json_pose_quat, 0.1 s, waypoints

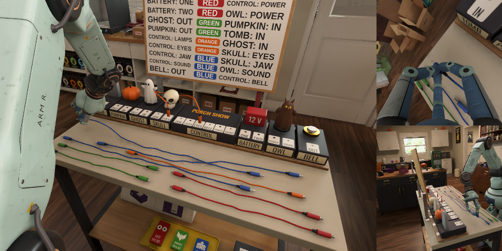R 448 378 67, 3 61 -79, 16 -78 -60, 2, tips 0 -7 142, 10 1 143, -10 1 143. Base. Camera -41 -224 491, 77 30 -56, 36 -93 0
{"arm": {"position": [0.448, 0.378, 0.067], "rotation": [0.321, -0.944, -0.073, -0.040], "gripper": 0.002, "thumb": [0.000, -0.007, 0.142], "index": [0.010, 0.001, 0.143], "middle": [-0.010, 0.001, 0.143]}, "base": [0.000, 0.000, 0.000]}

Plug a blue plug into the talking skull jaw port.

{"arm": {"position": [0.454, 0.354, 0.106], "rotation": [0.205, -0.958, -0.181, -0.088], "gripper": 0.000, "thumb": [0.000, 0.001, 0.137], "index": [-0.008, -0.005, 0.132], "middle": [0.009, -0.004, 0.132]}}
